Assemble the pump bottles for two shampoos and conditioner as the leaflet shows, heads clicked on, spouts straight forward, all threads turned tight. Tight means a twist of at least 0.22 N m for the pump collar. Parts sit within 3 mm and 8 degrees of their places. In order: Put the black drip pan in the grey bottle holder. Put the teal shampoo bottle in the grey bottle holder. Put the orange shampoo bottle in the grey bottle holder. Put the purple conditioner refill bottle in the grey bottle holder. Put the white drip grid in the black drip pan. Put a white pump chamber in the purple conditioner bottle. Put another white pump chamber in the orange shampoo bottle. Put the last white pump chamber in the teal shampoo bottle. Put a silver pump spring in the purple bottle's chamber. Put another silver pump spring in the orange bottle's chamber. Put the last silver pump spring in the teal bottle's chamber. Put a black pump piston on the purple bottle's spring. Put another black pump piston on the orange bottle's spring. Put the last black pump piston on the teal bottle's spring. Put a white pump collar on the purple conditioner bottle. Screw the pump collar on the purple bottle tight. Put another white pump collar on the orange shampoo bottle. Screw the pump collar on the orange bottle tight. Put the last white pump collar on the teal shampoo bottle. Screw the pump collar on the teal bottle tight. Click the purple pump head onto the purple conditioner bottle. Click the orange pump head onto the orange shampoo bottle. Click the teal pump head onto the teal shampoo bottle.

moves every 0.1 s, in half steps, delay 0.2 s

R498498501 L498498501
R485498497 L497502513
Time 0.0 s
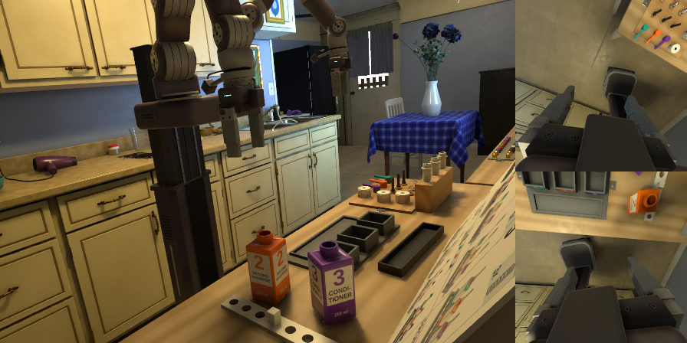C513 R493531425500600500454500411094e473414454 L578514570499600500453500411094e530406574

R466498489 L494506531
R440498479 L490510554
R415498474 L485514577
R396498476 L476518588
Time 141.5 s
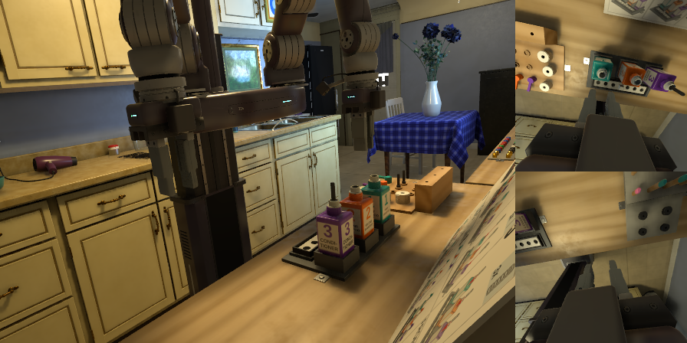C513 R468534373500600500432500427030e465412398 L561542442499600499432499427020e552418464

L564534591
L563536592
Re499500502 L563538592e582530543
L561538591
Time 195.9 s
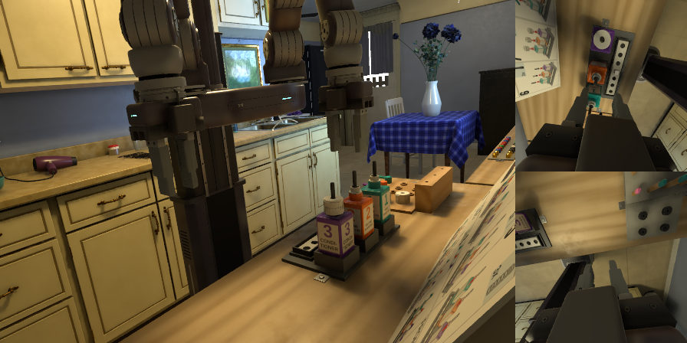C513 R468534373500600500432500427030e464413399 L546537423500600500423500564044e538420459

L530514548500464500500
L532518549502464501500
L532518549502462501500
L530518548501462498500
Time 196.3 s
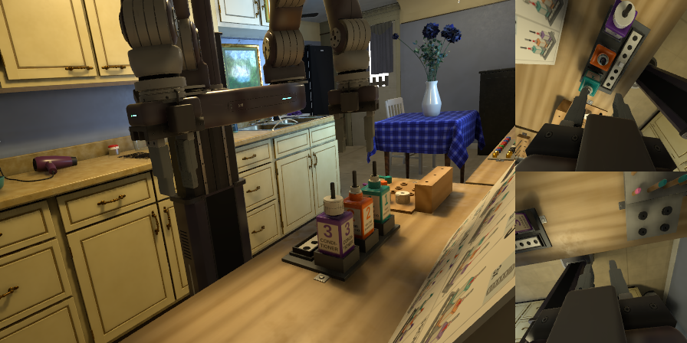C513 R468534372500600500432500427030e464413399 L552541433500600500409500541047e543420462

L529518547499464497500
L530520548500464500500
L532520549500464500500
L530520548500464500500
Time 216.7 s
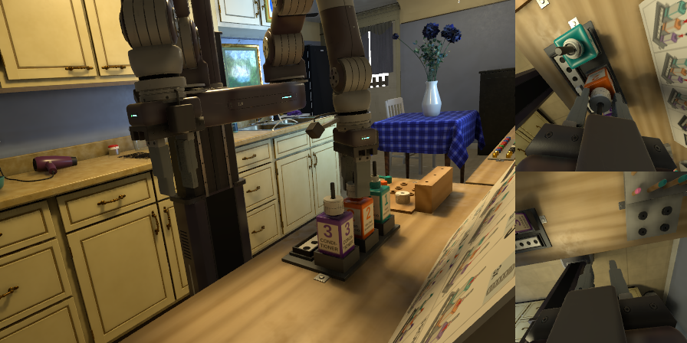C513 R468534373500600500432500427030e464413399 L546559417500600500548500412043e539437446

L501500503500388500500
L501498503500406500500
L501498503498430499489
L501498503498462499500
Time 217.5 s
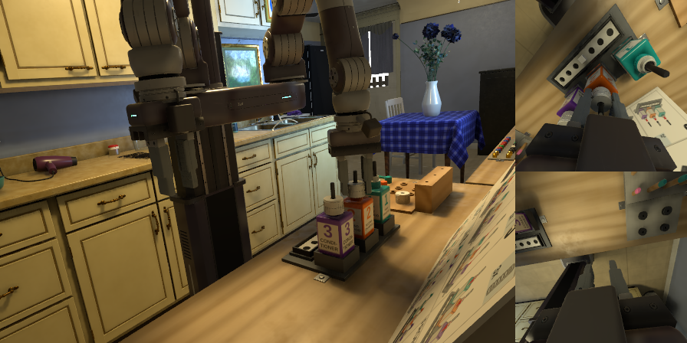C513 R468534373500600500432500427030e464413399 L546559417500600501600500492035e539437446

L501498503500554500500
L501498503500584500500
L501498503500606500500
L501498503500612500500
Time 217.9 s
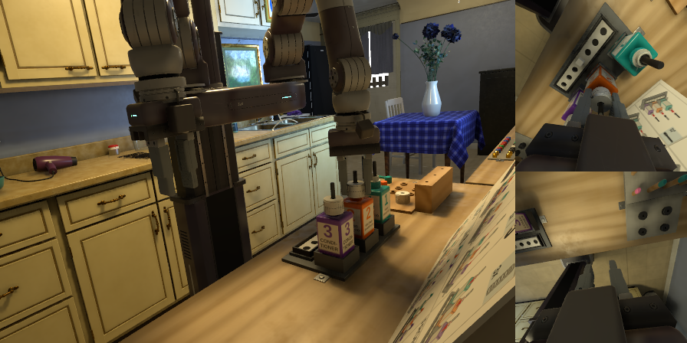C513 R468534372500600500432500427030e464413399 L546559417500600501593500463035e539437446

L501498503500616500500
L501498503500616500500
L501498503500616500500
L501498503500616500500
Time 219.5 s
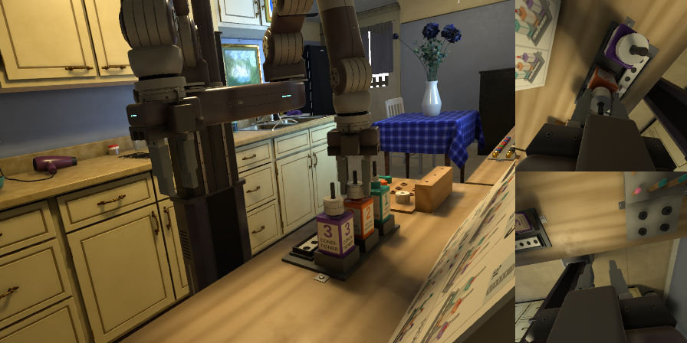C513 R468534372500600500432500427030e464413399 L546559417499600501423499564035e540437445

L501498503498616499500
L501498503500616500500
L499498502500616500500
L501498503498616499500
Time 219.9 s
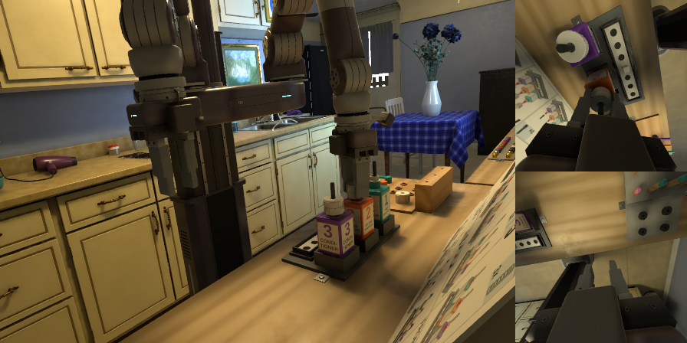C513 R468534372500600500432500427030e464413399 L546559417500600501510499599035e540438445

L501498503498612499500
L501498503500594500500
L501498503500572500500
L501498503500538500500
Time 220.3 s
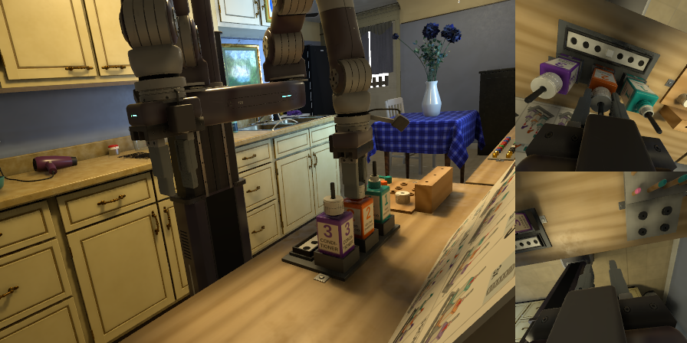C513 R468534373500600500432500427030e464413399 L546559417500600501574500567035e540438445

hold
L501498503500502500500
hold
hold
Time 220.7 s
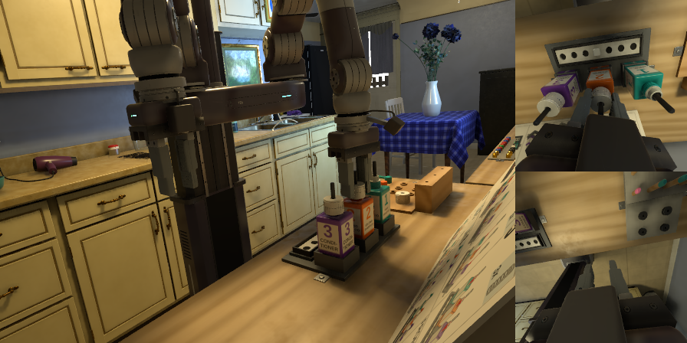C513 R468534372500600500432500427030e464413399 L546559417500600501588500547035e540438445

L501498503498500499510
L501498503498500499508
hold
hold
L498498503500496500500
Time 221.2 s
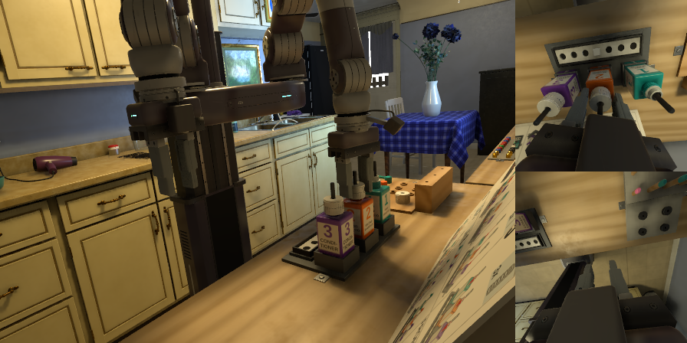C513 R468534373500600500432500427030e464413399 L546559417500600500588500547043e540438445

L498498503500474500500
L501498503500446500500
L501500503500416500500
L501500503500396500500
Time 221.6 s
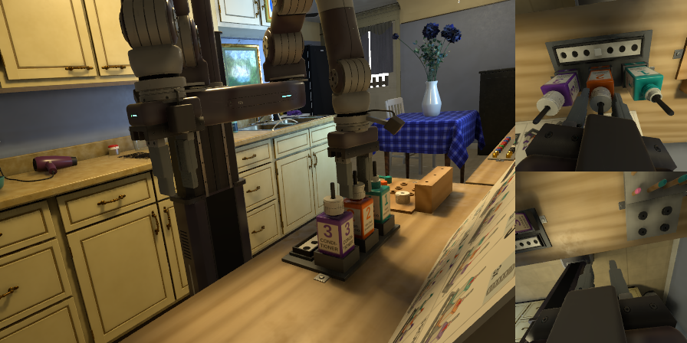C513 R468534372500600500432500427030e464413399 L546559417500600500581500559043e539438445

L501498503500386500500
L501498503500384500500
L499498502500384500500
L499498502500384500500
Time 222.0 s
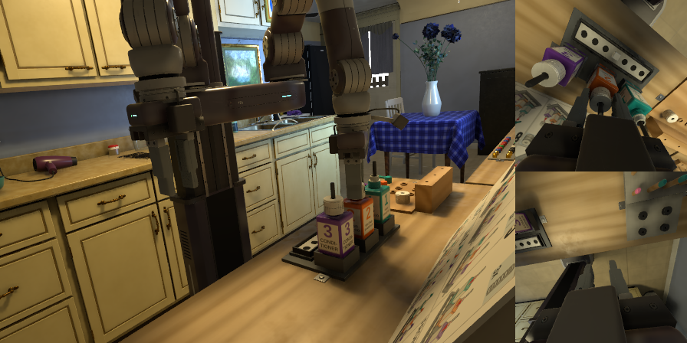C513 R468534372500600500432500427030e464413399 L546559417500600501516499599043e540438445

L501498503500384500500
L501498503500384500500
L501498503500384500500
L499498504498384499500
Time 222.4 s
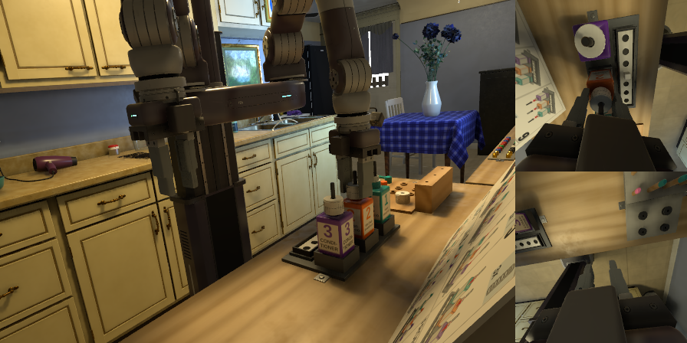C513 R468534372500600500432500427030e464413399 L546559417500600501435499576043e540438445

L499500504498384499500
L498500503499384502500
L499498502499384502500
L501498503500384500500
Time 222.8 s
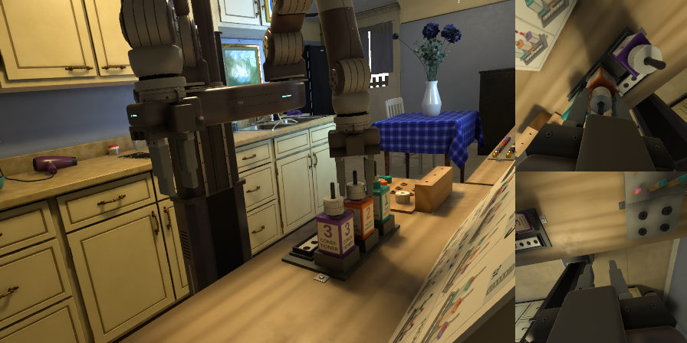C513 R468534373500600500432500427030e464413399 L546559417500600500400500499043e539438446

L501498503500386500500
L501498503500384500500
L501498503499384502500
L501498503499384502500
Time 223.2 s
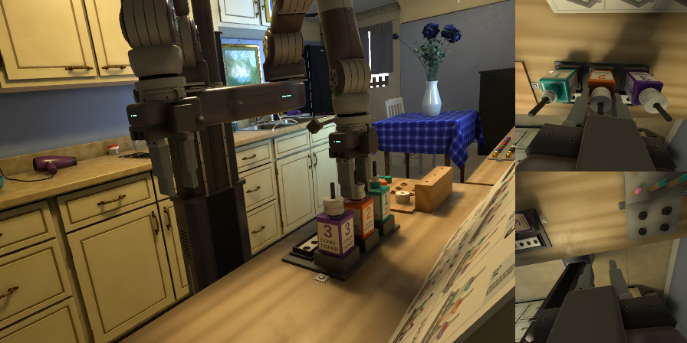C513 R468534372500600500432500427030e464413399 L546559417500600501445501417043e539438446

L501498503500386500500
L499498502500384500500
L499500502498384499500
L501498503498384499500
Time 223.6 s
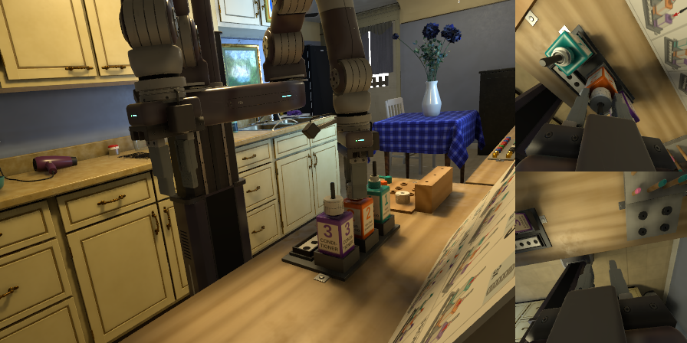C513 R468534373500600500432500427030e464413399 L546559417500600501528501404043e539438446

L499498504500384500500
L501498503500388500500
L501498503500406500500
L501498503498430499486
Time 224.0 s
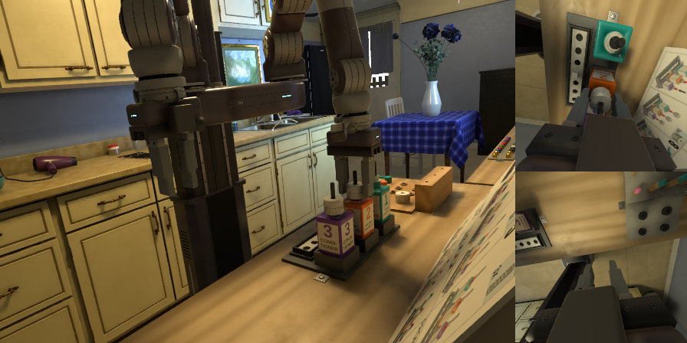C513 R468534373500600500432500427030e464413399 L546559417500600501587500450043e539438446

L499498502498462499500
L499498502500488500500
hold
L501498503499504502493
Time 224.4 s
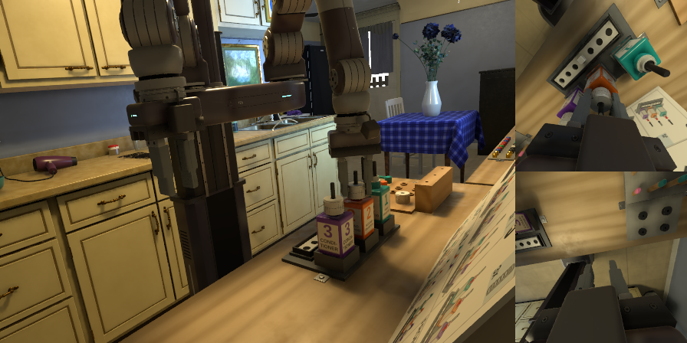C513 R468534373500600500432500427030e464413399 L546559417501600501600500491035e539438446

L501500503499526502500
L499500502500554500504
L499500502500582500500
L501500503499602502500
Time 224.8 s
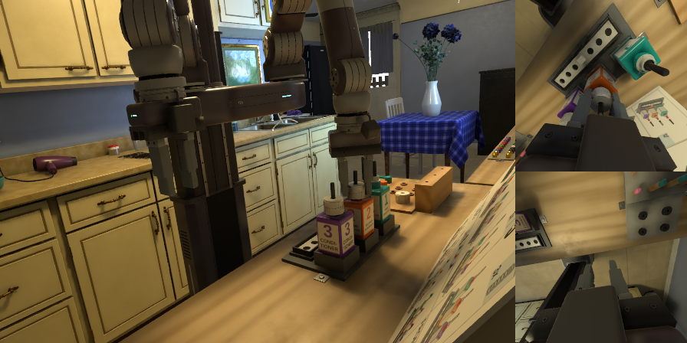C513 R468534373500600500432500427030e464413399 L546559417500600501596500471035e539438446

L501500503499610502500
L498500503500614500500
L498500503500614500500
L501500503500614500500
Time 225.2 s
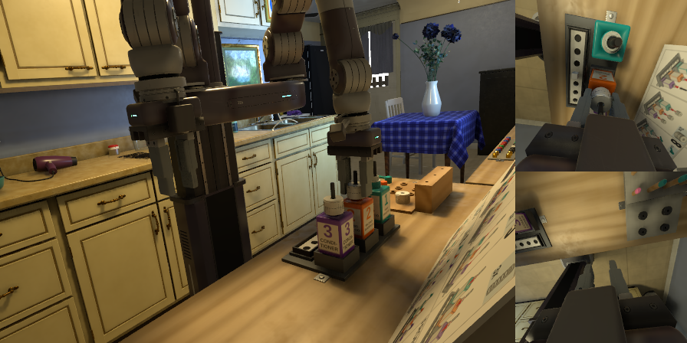C513 R468534373500600500432500427030e464413399 L546559417500600500555500417035e539438446

L501500503502614501500
L501500503500612500500
L499500504500614500500
L501500503501614498500
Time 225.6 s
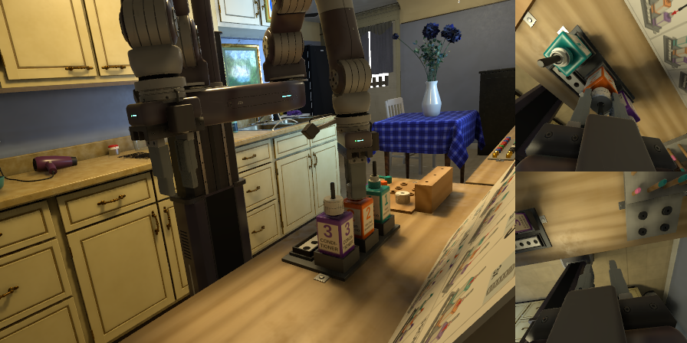C513 R468534373500600500432500427030e464413399 L546560417500600500463500407035e539438446

L501500503501614498500
L501500503501614498500
L501500503501612498500
L501500503500614500500
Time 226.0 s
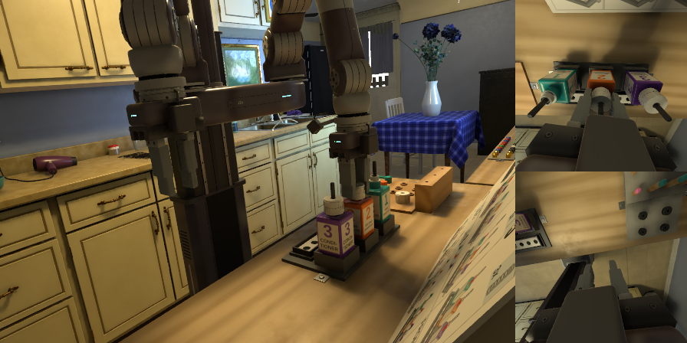C513 R468534372500600500432500427030e464413399 L546560417500600501406500466035e539439446

L502500504498616499500
L501500503498610499500
L501500503499592497500
L501498503499570497500
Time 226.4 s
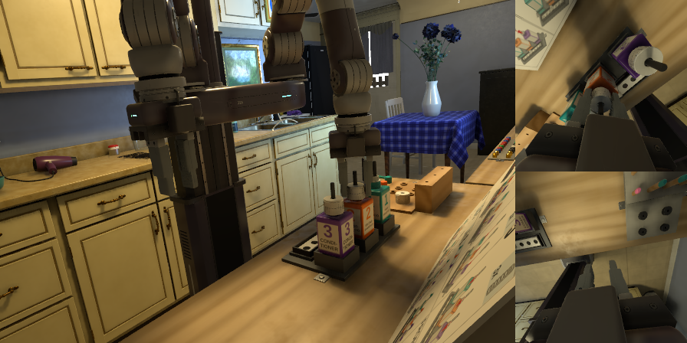C513 R468534373500600500432500427030e464413399 L546560417499600501412499548035e540439446

L501498503498548499500
L502498501498530499500
L502498501500522500500
L502498501500522500500
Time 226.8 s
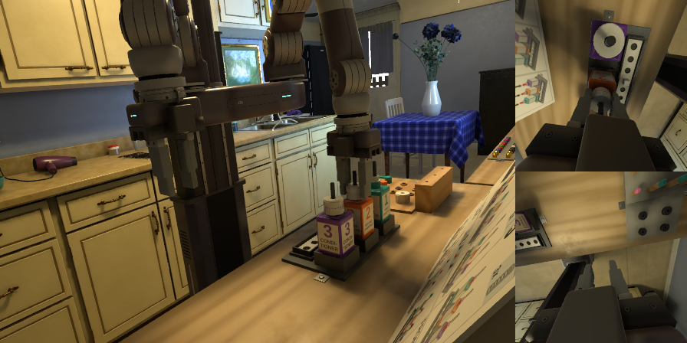C513 R468534372500600500432500427030e464413399 L546560417500600501438499578035e539439446

L501498503498522499500
L501498503498522499500
L501498503498522499500
L501498503498522499500
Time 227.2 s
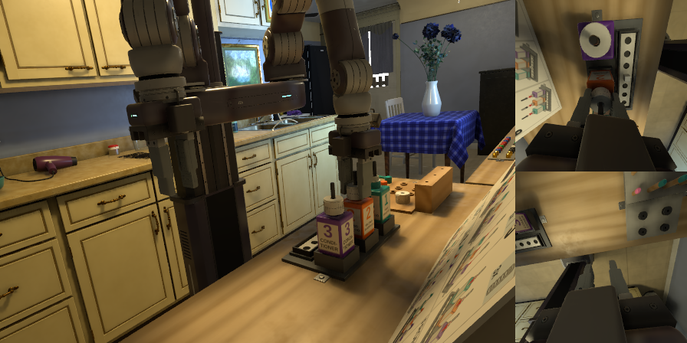C513 R468534372500600500432500427030e464413399 L546560417499600501449499586035e539439446

L502498501498522499500
L502498501498522499500
L502498501498522499500
L502498501498522499500
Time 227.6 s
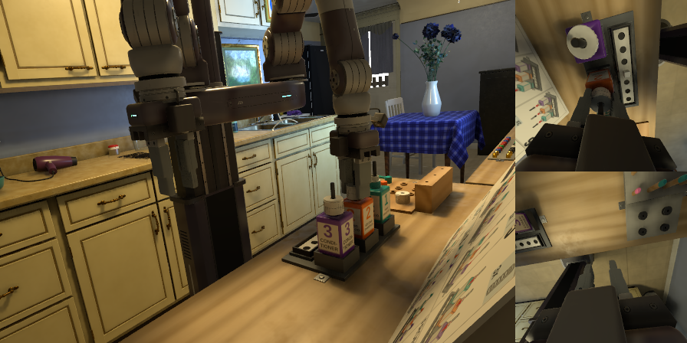C513 R468534373500600500432500427030e464413399 L546560417499600501466499594035e540439446

L502498501498522499500
L501498503498522499500
L501498503498524499500
L499498502498524499500
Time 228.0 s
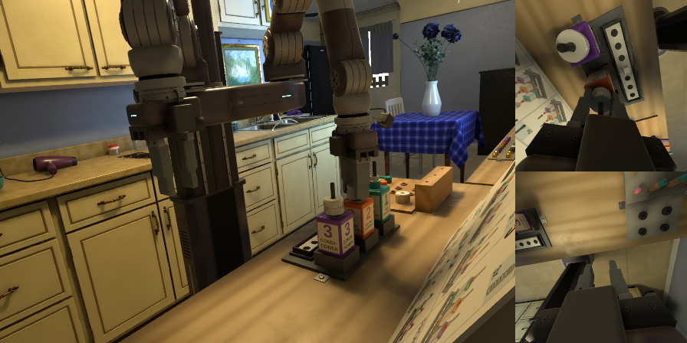C513 R468534373500600500432500427030e464413399 L546560417500600501481499598035e540439446

L499498502500518500500
L501498503500496500500
hold
hold
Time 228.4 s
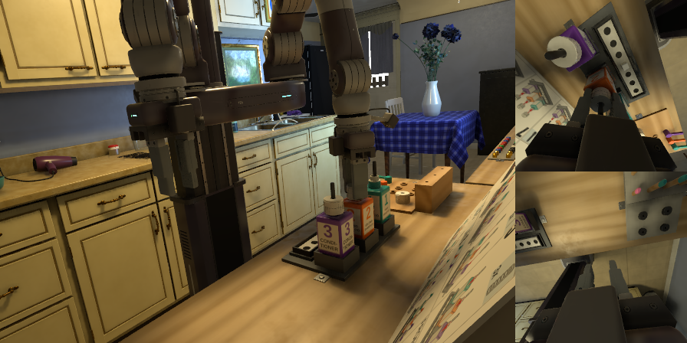C513 R468534373500600500432500427030e464413399 L546560417500600501489499599035e539439446

hold
hold
L501498503500500500510
L501498503500500500509
hold
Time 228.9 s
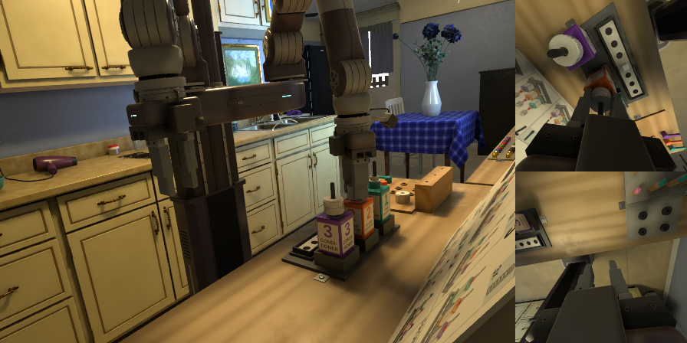C513 R468534372500600500432500427030e464413399 L546560417500600501488499599044e539439446

hold
L499496504
L499478504
L499454504
L503430509500494500500
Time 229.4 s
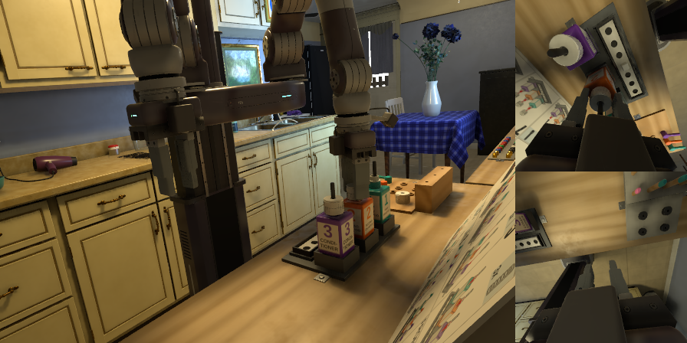C513 R468534372500600500432500427030e464413399 L546557417500600500488499599044e539437447

L510422517500484500500
L519442525500474500500
L525470530500466500500
L529490532502462501500
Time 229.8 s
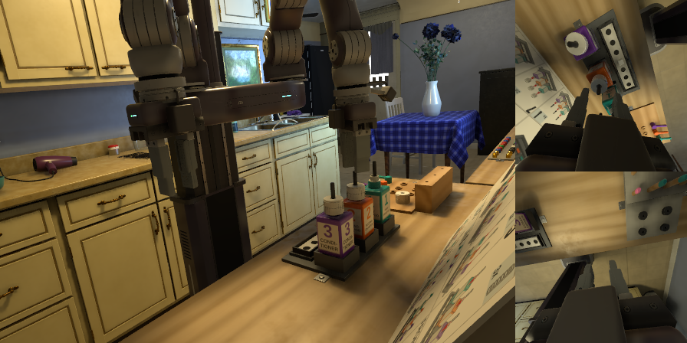C513 R468534373500600500432500427030e464413399 L549543421500600500474500597044e539426454

L528500534502460501500
L527504535500462500500
L527506535500462500500
L528508534500462500500
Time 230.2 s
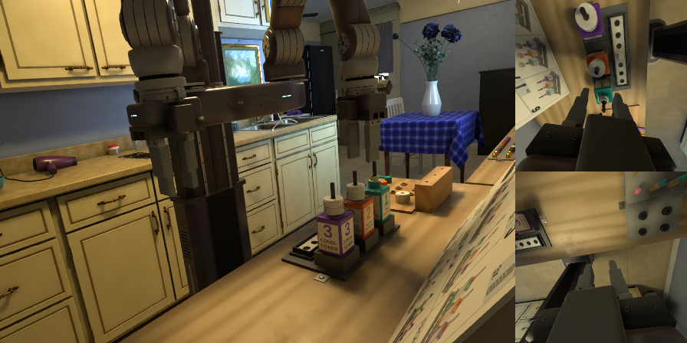C513 R468534372500600500432500427030e464413399 L555544427500600500447500585044e544424457

L528512534500462500500
L528514534500462500500
L528514534501462498503
L528516534501462498500
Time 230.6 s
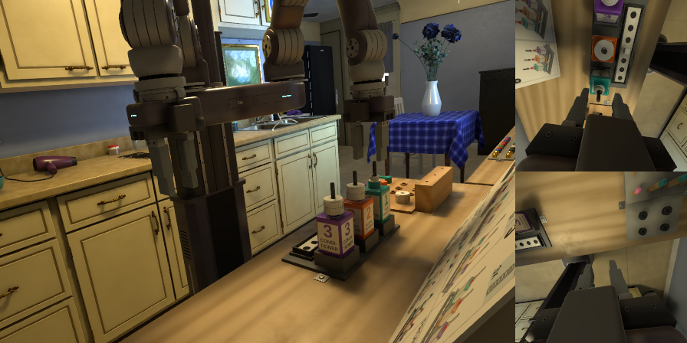C513 R468534373500600500432500427030e464413399 L560546433499600500427500569044e549424459

L527516535500462500500
L528516534500462500500
L528518534500462500500
L528518534500462500500
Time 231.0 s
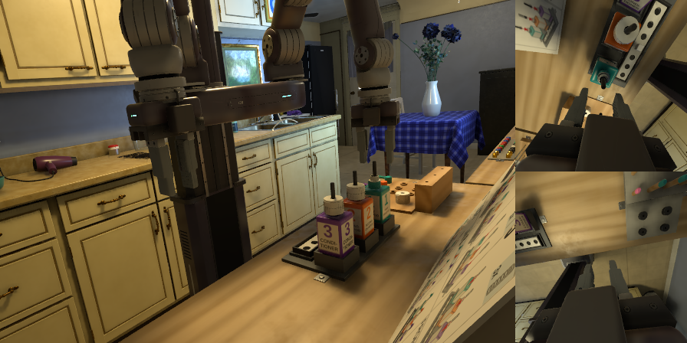C513 R468534373500600500432500427030e464413399 L566550440499600500411500545047e554426461

L528518534500462500500
L528520534501462498500
L526520533501462498500
L526520533498462499500
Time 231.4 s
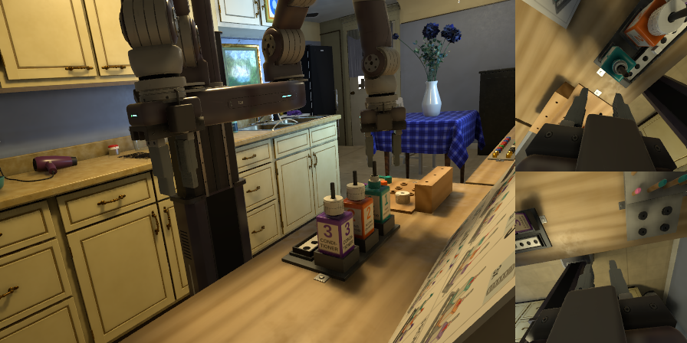C513 R468534373500600500432500427030e464413399 L572555448499600500401499514047e560429463

L528520534498462499500
L528520534500460500500
L528520534500460500500
L528522534500462500500
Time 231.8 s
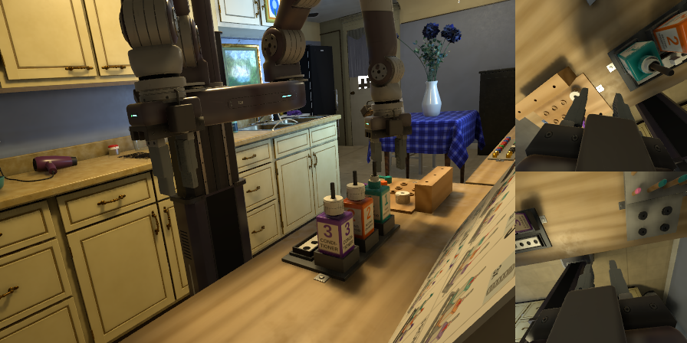C513 R468534373500600500432500427030e464413399 L578559453499600500401499488047e567433466

L528522534501464498500
L526522533501462498500
L526524533500462500500
L528526534498462499500
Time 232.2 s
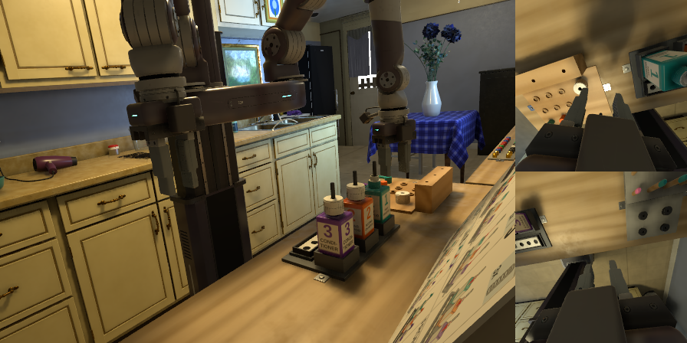C513 R468534373500600500432500427030e464413399 L584565461500600500410500457047e573438469

L527528535498462499500
L523530533500464500500
L524532529500466500500
L517536521500476500500
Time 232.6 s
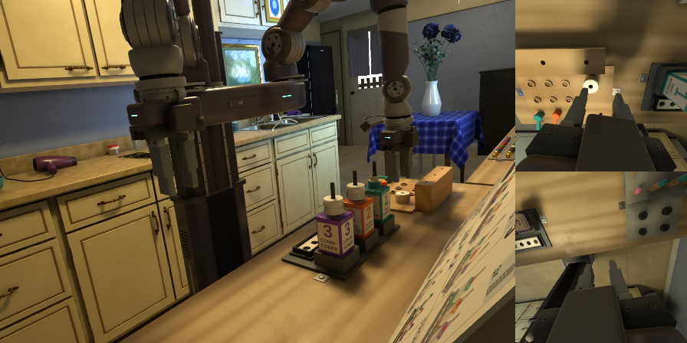C513 R468534373500600500432500427030e464413399 L589570467500600500423500436047e580444474

L510534514501486498500
L502520508
hold
L499498502498500499500
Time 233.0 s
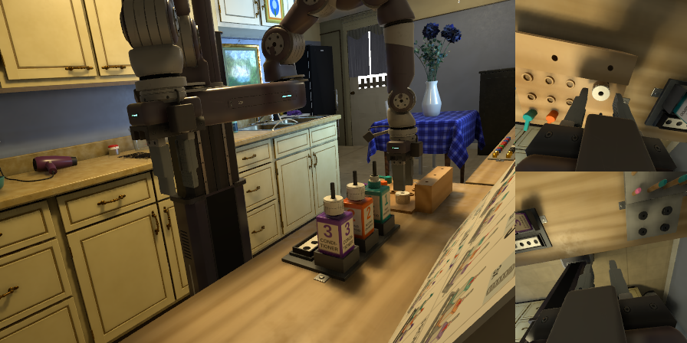C513 R468534373500600500432500427030e464413399 L592577470500600500432500427047e584450475

L499498502
hold
hold
Re499506512 L499508502500500500500
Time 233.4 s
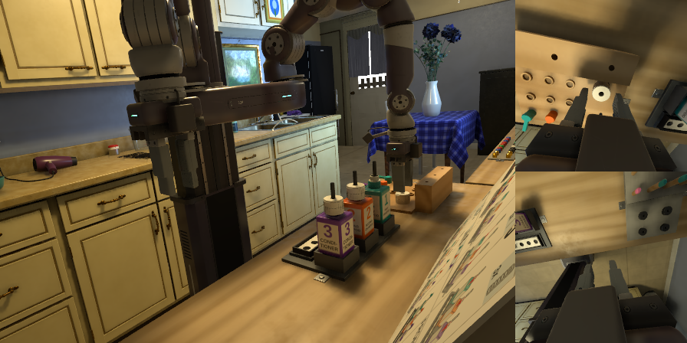C513 R468534373500600500432500427030e464413399 L592577470500600500432500427047e583450475

L497520501
L497528501
L500528500
L499526502
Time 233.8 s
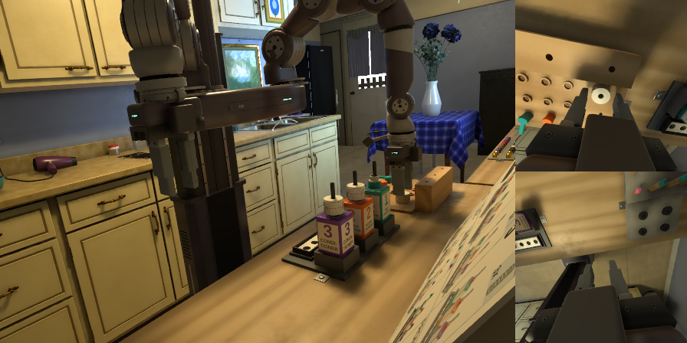C513 R468534373500600500432500427030e464413401 L592582470500600500432500427047e584454475

L499522502
hold
L498502503
hold
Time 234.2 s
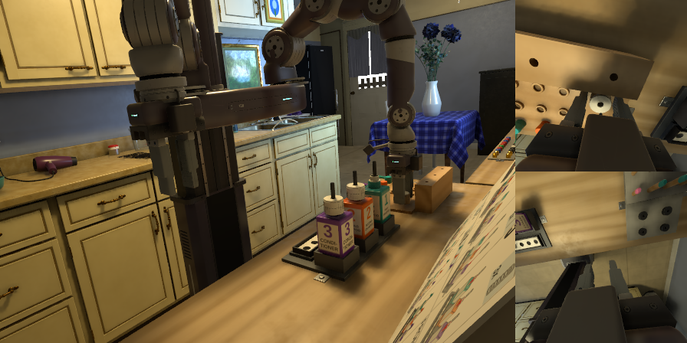C513 R468534373500600500432500427030e464413401 L592586470500600500432500427047e584458474

L499498502500500500485
hold
L499500502
hold
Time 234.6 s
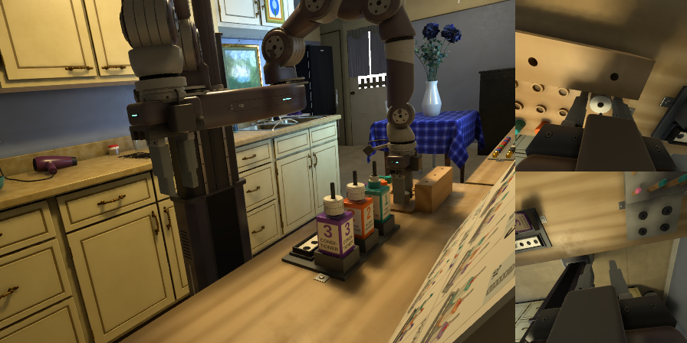C513 R468534373500600500432500427030e464413401 L592586470500600500432500427035e584458475

hold
L499500502500500500497
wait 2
L496480499
L490456493
L479434478
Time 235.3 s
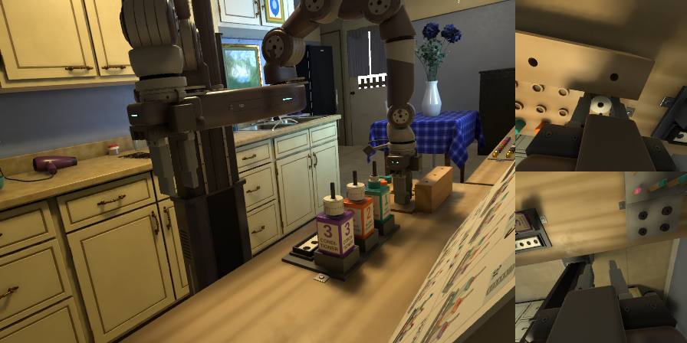C513 R468534373500600500432500427030e464413401 L591583469500600500432500427035e584457474

L466422462e456428479
L455416449e437424478
L451416444
L448418442
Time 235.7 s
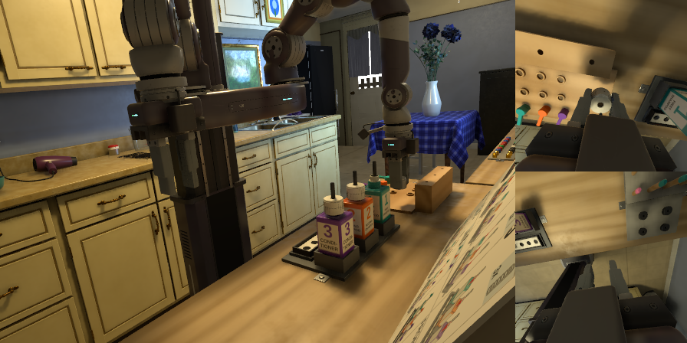C513 R468534373500600500432500427030e464413401 L585569462501600500432500427035e575442470

L446422441
L446422438
L443424438
L442430436
